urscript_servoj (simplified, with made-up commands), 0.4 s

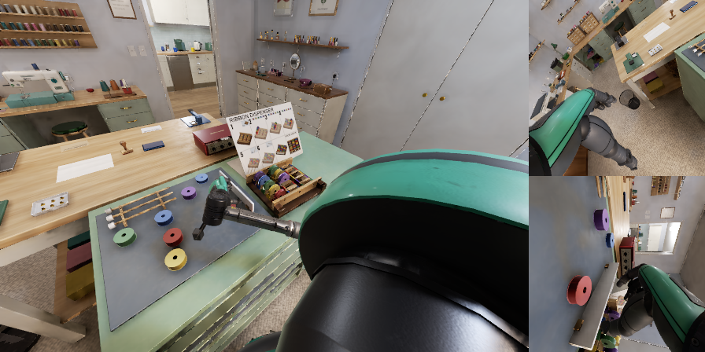R joints 9 35 -26 115 -25 -85 18, 491 -341 87, 6 -74 -67, 99 -2 11, 46, tips 15 5 125, 15 88 125, 6 44 74, -10 40 66, -21 39 60. L joints -14 86 62 107 90 -98 14, 396 451 455, 0 0 -100, -100 0 0, 96, tips 15 12 123, 21 -106 124, 4 -106 125, -13 -107 122, -28 -104 102. Torso joints 343. Base. Head -48 37. Camera 102 -64 563, 50 -59 -63, -74 -67 4
right: servoj([0.1610, 0.6104, -0.4482, 2.0020, -0.4443, -1.4855, 0.3105])
right: rq_move(133)
right: set_thumb([0.015, 0.005, 0.125])
right: set_index([0.015, 0.088, 0.125])
right: set_middle([0.006, 0.044, 0.074])
right: set_ring([-0.010, 0.040, 0.066])
right: set_little([-0.021, 0.039, 0.060])
left: servoj([-0.2436, 1.5035, 1.0793, 1.8696, 1.5684, -1.7044, 0.2398])
left: rq_move(0)
left: set_thumb([0.015, 0.012, 0.123])
left: set_index([0.021, -0.106, 0.124])
left: set_middle([0.004, -0.106, 0.125])
left: set_ring([-0.013, -0.107, 0.122])
left: set_little([-0.028, -0.104, 0.102])
set_torso([0.343])
set_base([0.000, 0.000, 0.0000])
set_head([-0.8374, 0.6473])

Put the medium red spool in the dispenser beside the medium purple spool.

right: servoj([0.2184, 0.5979, -0.5419, 1.9652, -0.4335, -1.4872, 0.1716])
right: rq_move(134)
set_base([0.000, 0.000, 0.0003])
